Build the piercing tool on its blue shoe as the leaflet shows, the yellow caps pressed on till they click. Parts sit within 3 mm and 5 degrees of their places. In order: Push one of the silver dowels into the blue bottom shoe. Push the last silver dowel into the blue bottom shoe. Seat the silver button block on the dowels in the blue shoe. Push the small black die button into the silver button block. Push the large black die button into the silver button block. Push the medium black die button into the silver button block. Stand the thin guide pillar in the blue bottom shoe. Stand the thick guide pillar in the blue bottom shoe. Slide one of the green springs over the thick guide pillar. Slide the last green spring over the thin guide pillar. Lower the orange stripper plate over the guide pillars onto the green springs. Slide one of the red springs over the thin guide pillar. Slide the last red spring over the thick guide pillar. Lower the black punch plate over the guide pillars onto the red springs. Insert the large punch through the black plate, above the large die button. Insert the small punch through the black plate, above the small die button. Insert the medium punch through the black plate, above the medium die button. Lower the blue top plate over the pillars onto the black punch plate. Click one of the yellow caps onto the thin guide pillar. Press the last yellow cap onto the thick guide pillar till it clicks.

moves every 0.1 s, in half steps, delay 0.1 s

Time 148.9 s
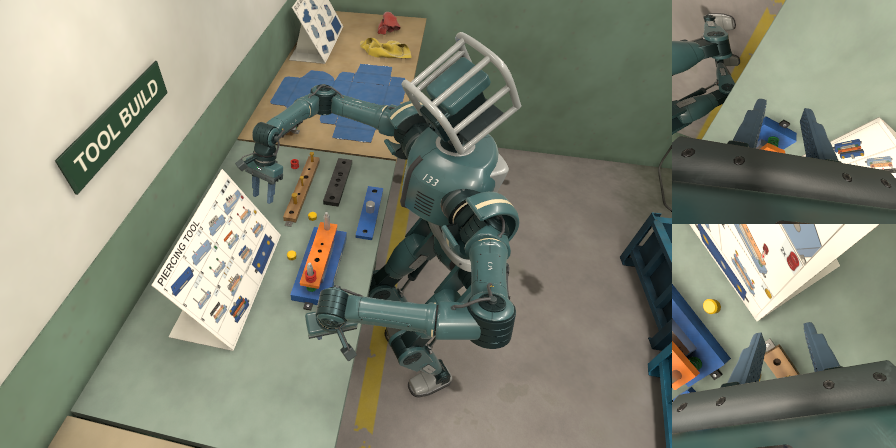C548 R439749506486597478416500555047e486707579 L493749386494597525403500477042e571688360

B493510492
B488517487
B484523483
B480528479
B478532477
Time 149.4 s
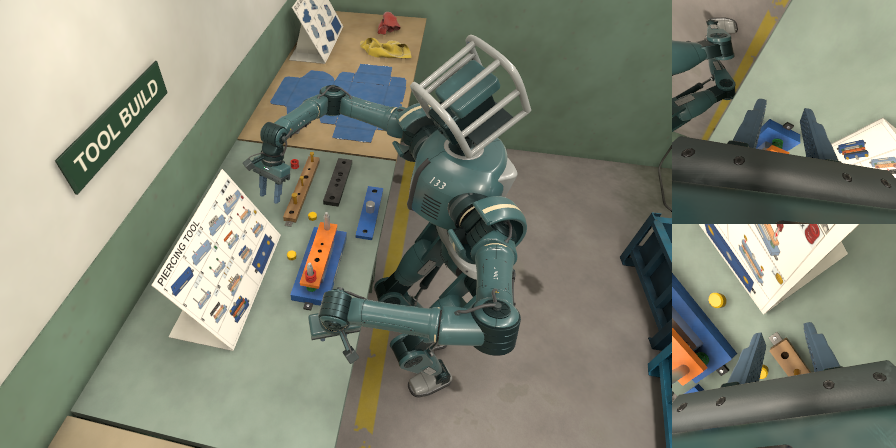C548 R446749506485597479418500558047e496707578 L496749384495597526402500481042e573688356

B477534475
B477534475
B478532476
B480529478
B483524481
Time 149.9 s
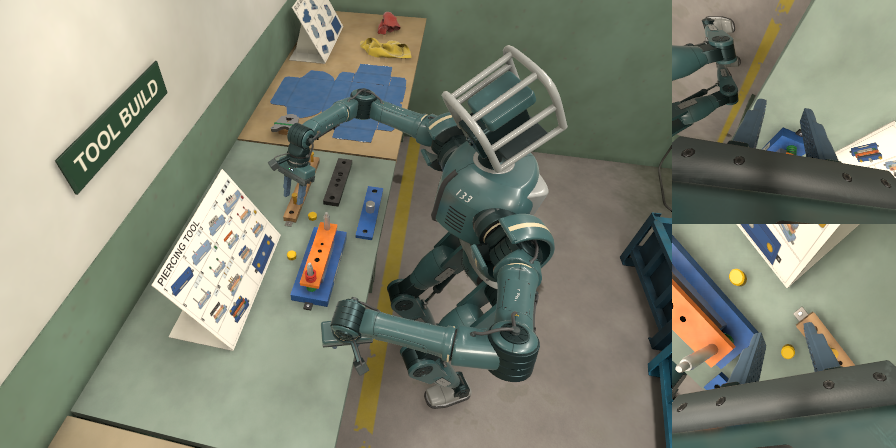C548 R465749504483597480424500565047e521707572 L504749379497597526401500490042e577688343

B487518486
B492512491
hold
hold
hold
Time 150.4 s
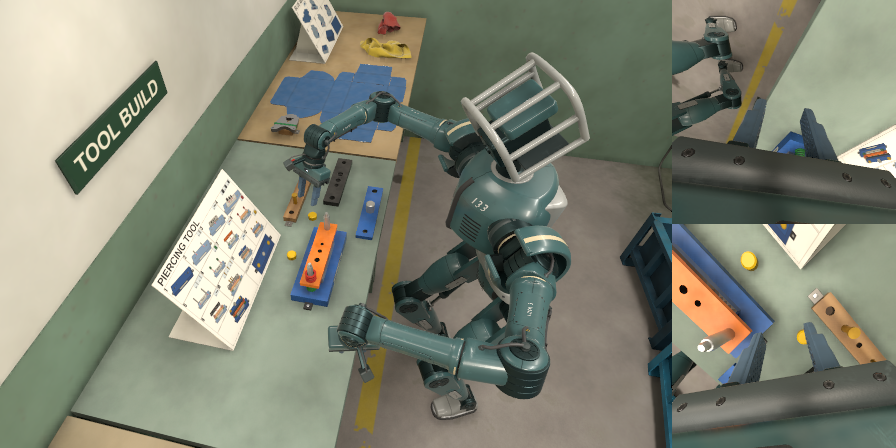C548 R474749503482597481427500568047e533707568 L507749376498596526400500494042e579688337

hold
hold
hold
hold
R497502512500504500500
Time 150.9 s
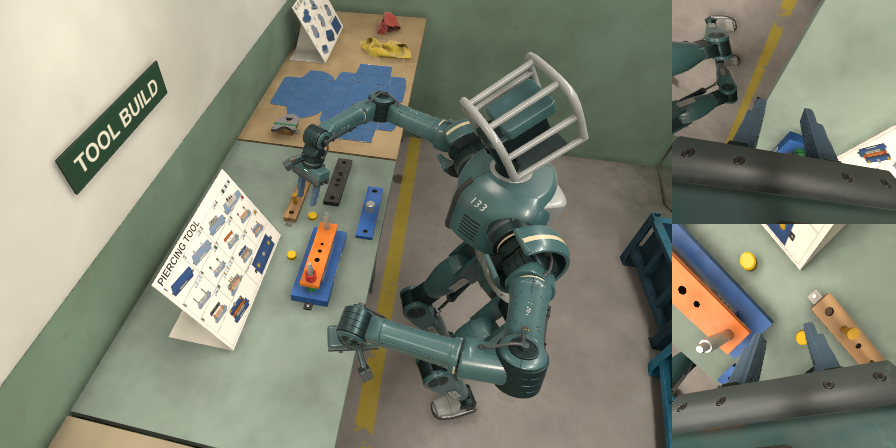C548 R474749504482597481427500568047e533707568 L507749376499597526400500494042e578688337

R493504529500508500500
R486510555500514500500
R480514580500520500500
R475518595500524500500
R473518602500526500500
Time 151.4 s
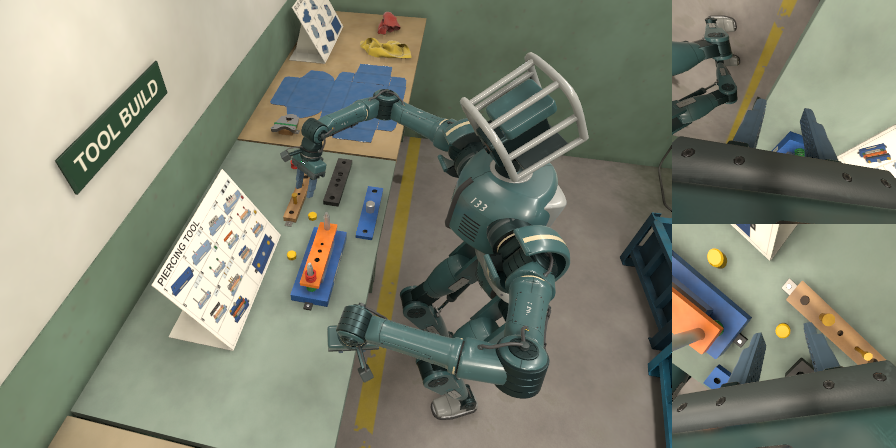C548 R471752518480597483436500577047e537708573 L507749376499597526400500494042e578688337

R474518604500528500500
R476518605500528500500
R476518605500528500500
R475518607500530500500
R473520606500528500500
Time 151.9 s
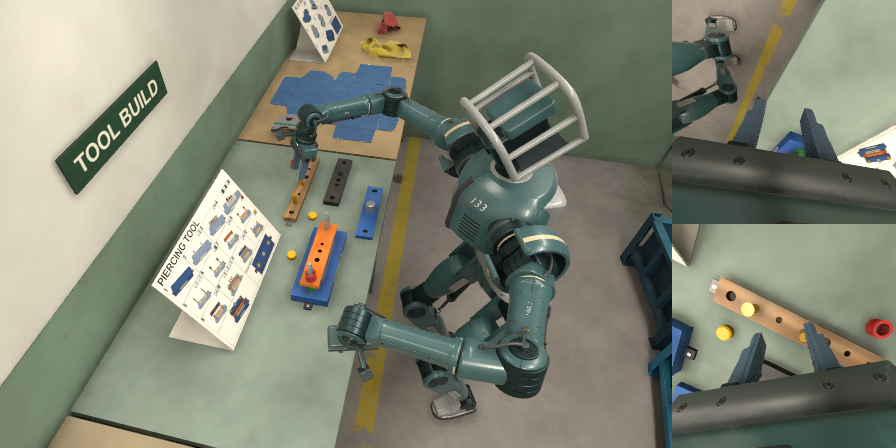C548 R464757546477597489459501591047e545710580 L507749376498597526400500494042e578688337

R473520606502528501500
R474518604502528501500e497496501
R478520602501528498500
R480526591500524500500
R482536574500520500500
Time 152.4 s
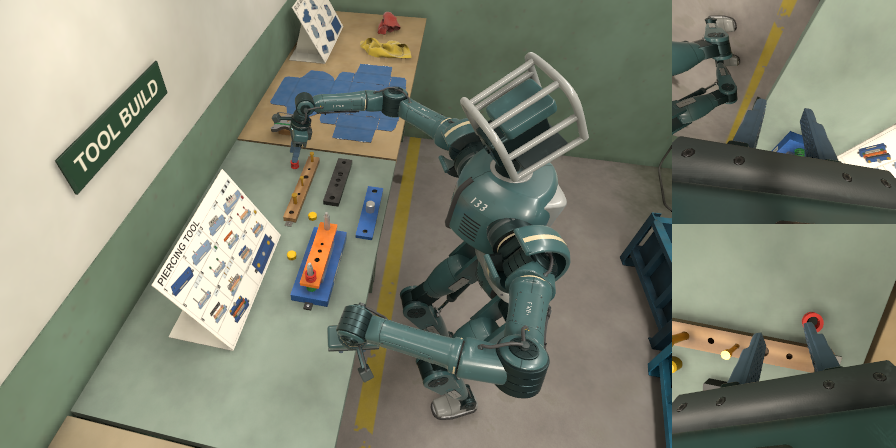C548 R457762575475597495484501599047e546711580 L507749376498597526400500494042e578688337

R488536542502512501500
R496532514
R500518500
hold
hold
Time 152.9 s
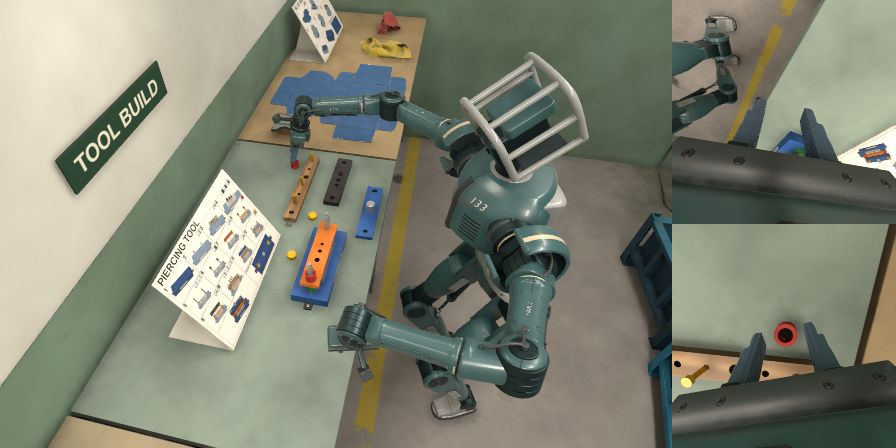C548 R456769583474597498491500600047e544714579 L507749376499597526400500494042e578688337

hold
R500506500
R502514501
R503526499
R503534499
R501534498
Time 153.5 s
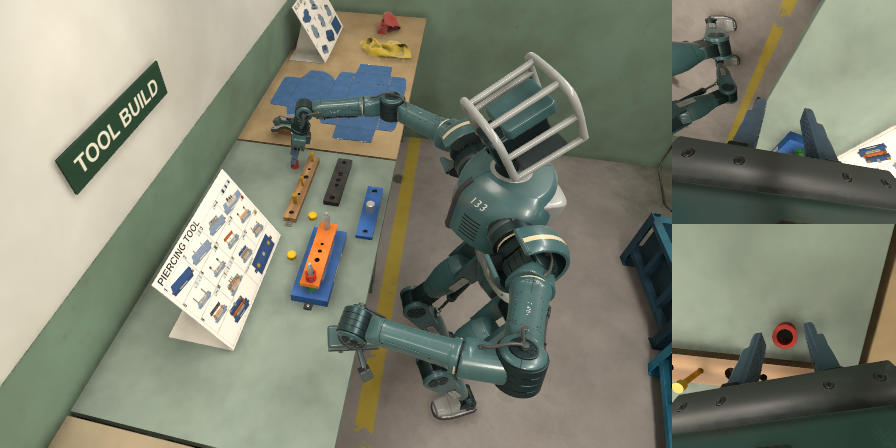C548 R456773583474597498491500600047e544715579 L507749376499597526400500494042e578688337

R500524500
R500516500
R500510500
R500506500
hold
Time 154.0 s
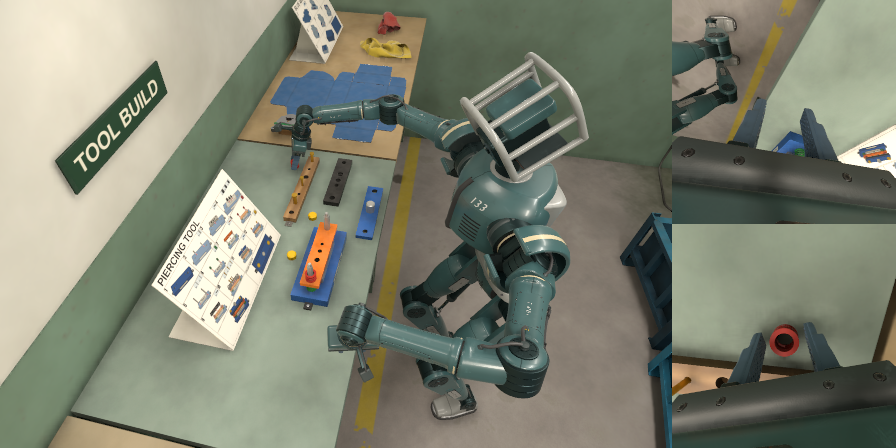C548 R456779583474597498491500600047e544717578 L507749376499597526400500494042e578688337

hold
R500500500500500500460
R500500500500500500460
R500500500500500500460
R500500500500500500467
hold
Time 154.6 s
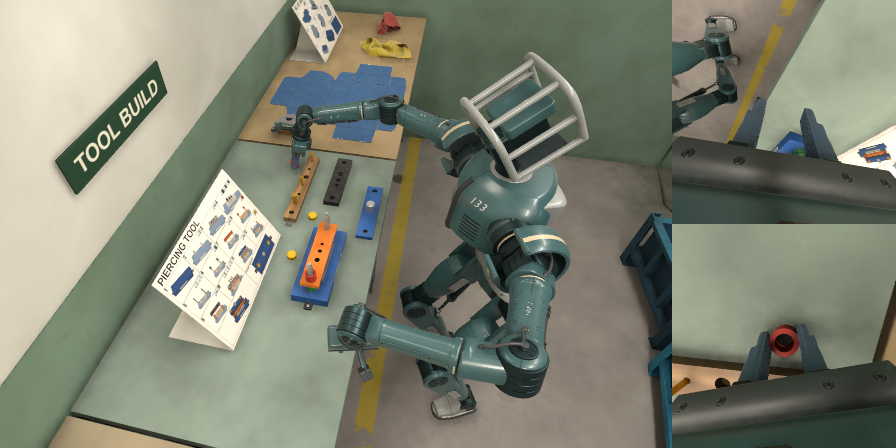C548 R456779583474597498491500600031e544717578 L507749376499597526400500494042e578688337

hold
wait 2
R500486500
R501470498
R505448489
R509436470
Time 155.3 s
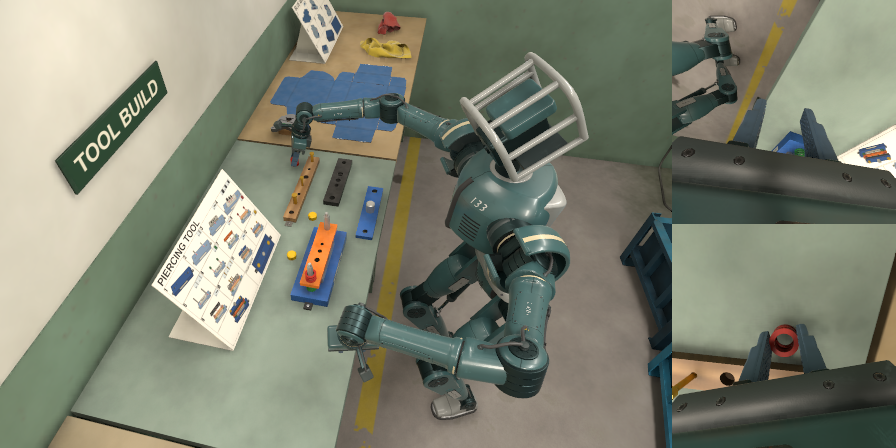C548 R456775583474597498491500600030e544716579 L507749376499597526400500494042e578688337

R519442441
R528458418501498498500
R533464407
R532466404
R533466403
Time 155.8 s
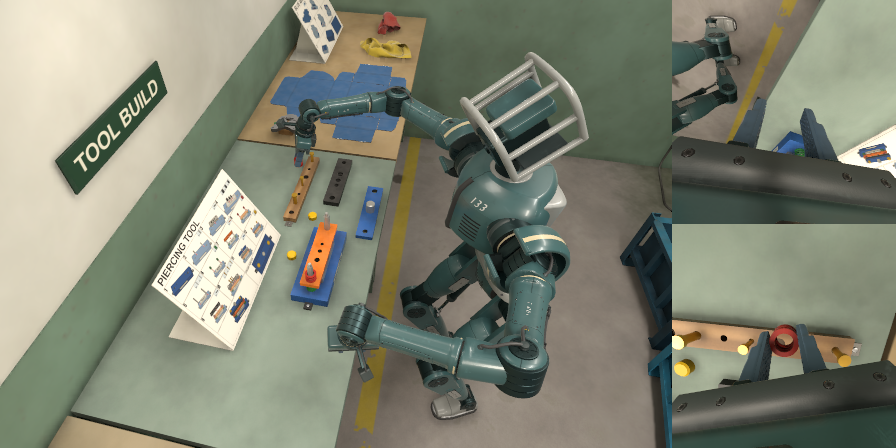C548 R463761563475597498490499600030e548711582 L507749376499597526400500494042e578688337

R533466403498498499500e495486497
R533466403e487484494
R532466404
R533466403
R533466403500498500500
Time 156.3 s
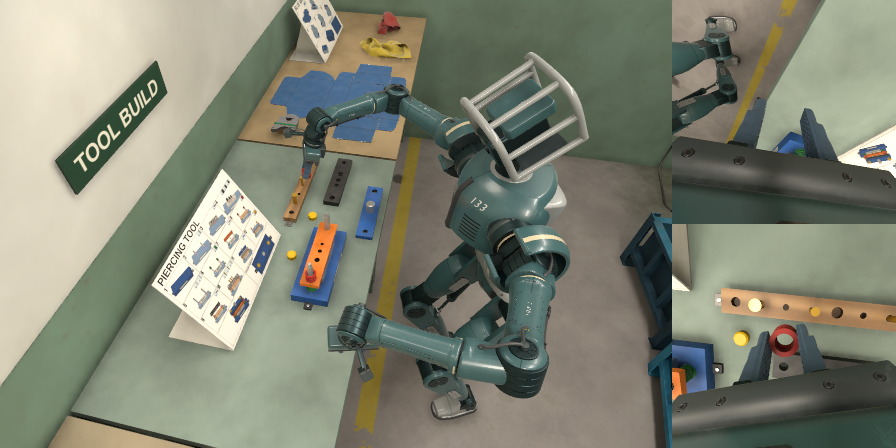C548 R471752536475597498490500599030e546708581 L507749376499597526400500494042e578688337

R535468404
R533466403
R532466404498498499500
R532466404e463474458
R534466405e459476448
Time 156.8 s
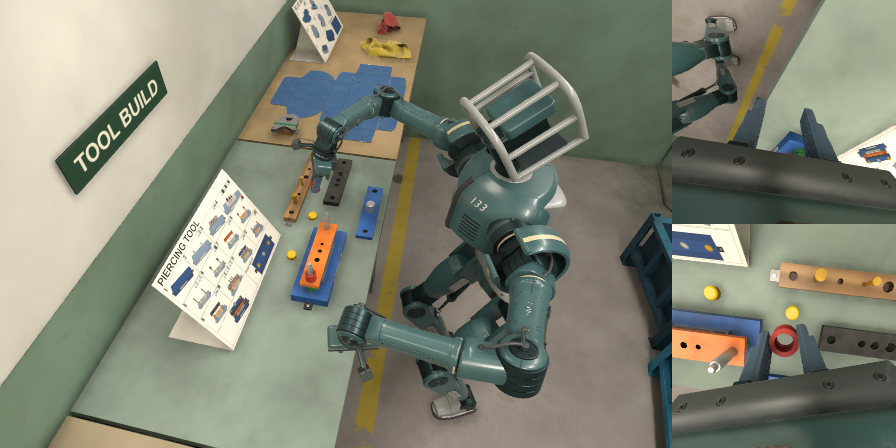C548 R480743510475597497488500599030e537705572 L507749376499597526400500494042e578688337

R534468405500498500500e460480444
R531482413e464482444
R526496426
R516512456
R506522483
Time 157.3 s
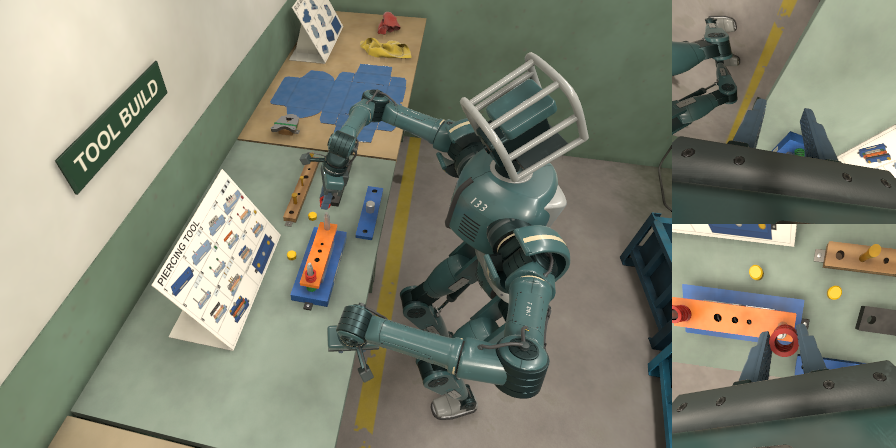C548 R488738487475597497487500599030e527700558 L507749376499597526400500494042e578688337

R499518497
hold
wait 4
R499498502
hold
hold
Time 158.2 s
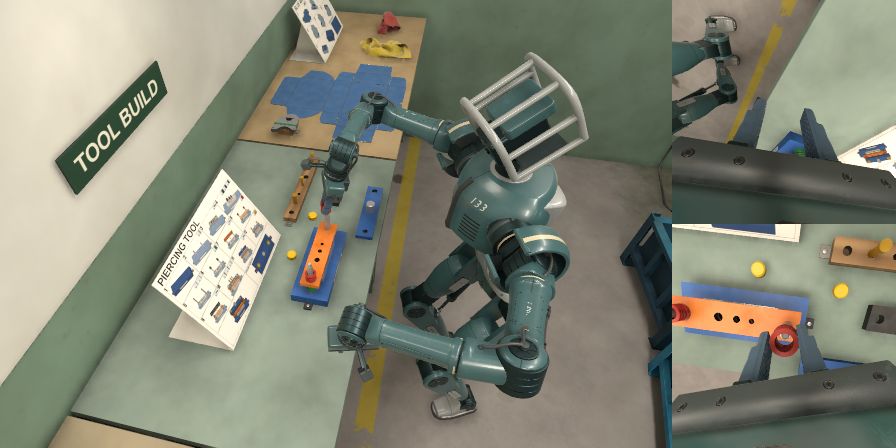C548 R488741486475597497487500599030e526701557 L507749376499597526400500494042e578688337

hold
R500506500
R501512498
R503516499
R502518501
R499520502
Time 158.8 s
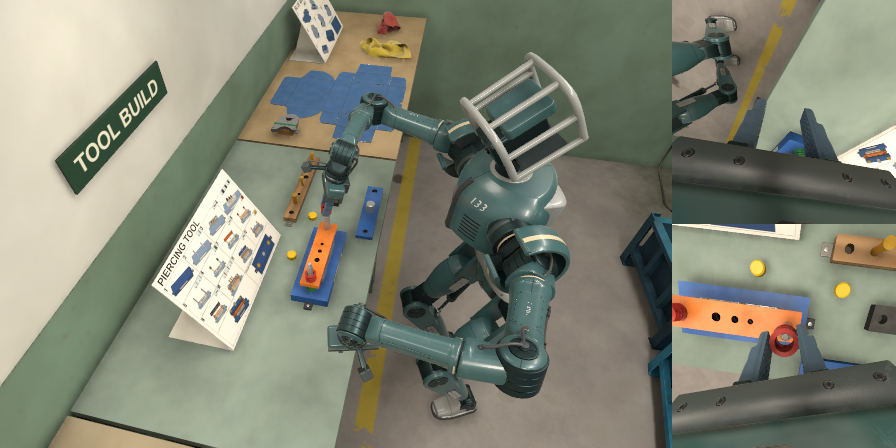C548 R489743486475597497487500599030e526702557 L507749376499597526400500494042e578688337

R500520500
R500522500
R500526500
R500538500
R500548500
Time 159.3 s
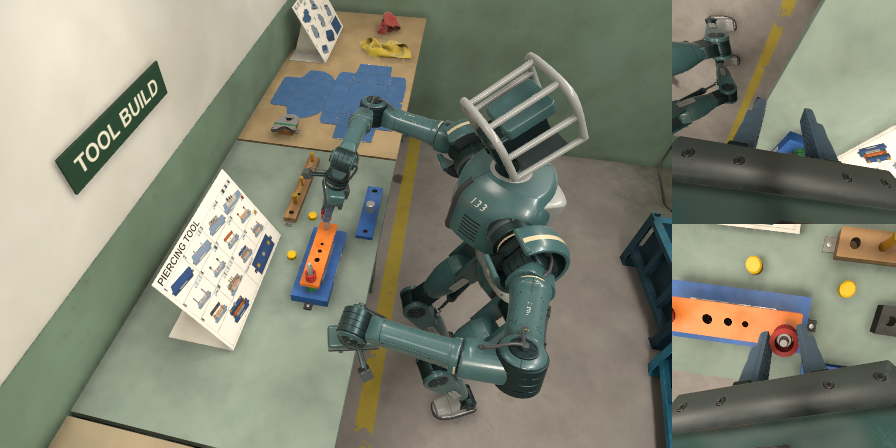C548 R488750486475597497488500599030e526705557 L507749376499597526400500494042e578688337

R500544500
R500536500
R500526500
R500516500
R500508500
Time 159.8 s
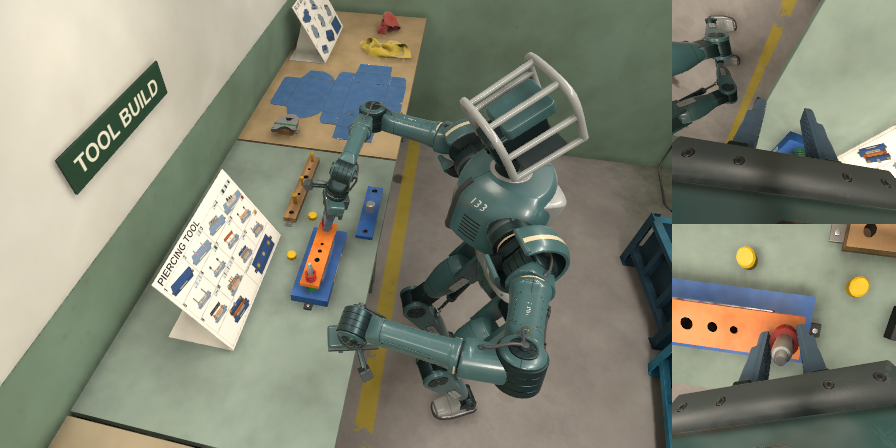C548 R488760486475597497487500599030e526710558 L507749376499597526400500494042e578688337

hold
hold
R500502500500500500512
R499498502
R499486502
R500470500500500500536
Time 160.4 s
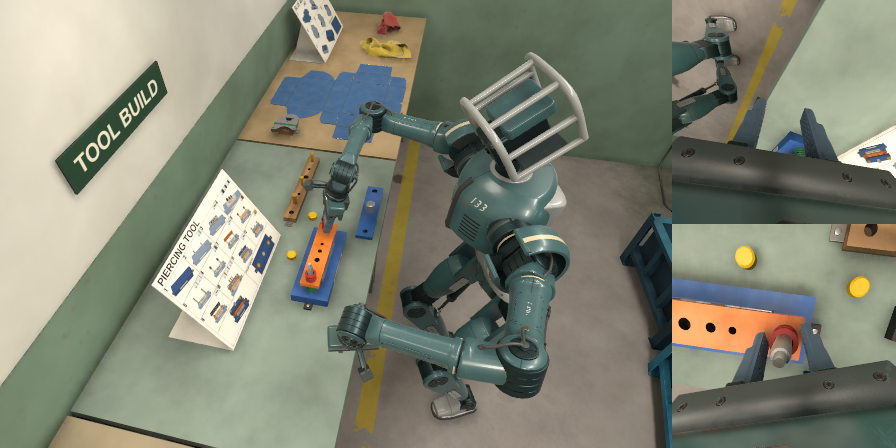C548 R488760487475597497487500599042e526710558 L507749376499597526400500494042e578688337

R501444498
R501422503500502500500
R504414519501514498500
R506424542500530496500
R506464568500550493500e522478533
